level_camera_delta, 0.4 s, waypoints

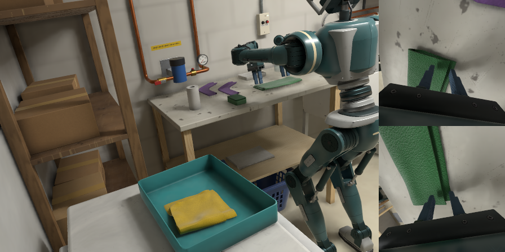R 531 474 1794, 9 97 -24, -37 26 89, 35. L 347 475 1710, 10 97 -23, -38 25 89, 37. Base. Camera 1390, -5 38 92, 99 14 0

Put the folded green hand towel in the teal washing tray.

R494488511507500503505 L496488512507500503503
